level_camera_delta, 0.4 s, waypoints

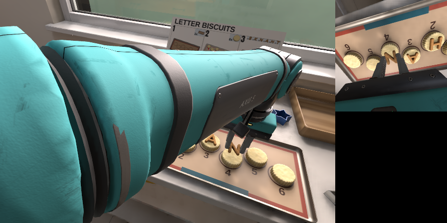R 203 386 314, -1 100 0, -93 -1 38, 29. Camera 448, 3 65 76, 100 -4 0

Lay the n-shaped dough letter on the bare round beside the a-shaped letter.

R503528498500500500513
